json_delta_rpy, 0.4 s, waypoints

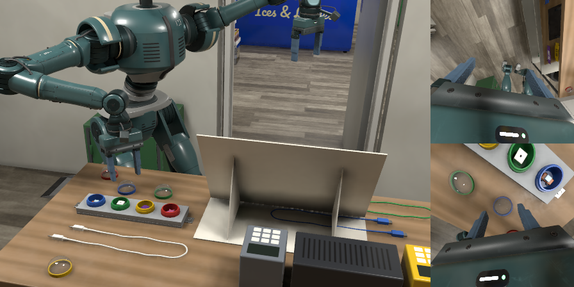R 374 -350 838, 14 -4 -99, -18 -98 1, 64. L 500 290 1095, 0 0 -100, 0 -100 0, 110. Base. Camera 1387 -963 1492, -65 62 -43, 69 73 1

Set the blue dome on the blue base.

{"right": {"position": {"x": -1.1, "y": 0.7, "z": -39.4}, "rotation": {"roll": 0.1, "pitch": 0.1, "yaw": -0.2}}, "left": {"position": {"x": -0.1, "y": 0.1, "z": 0.1}}, "base": {"forward": 0.2, "left": 0.1, "turn_left": 0.0}}
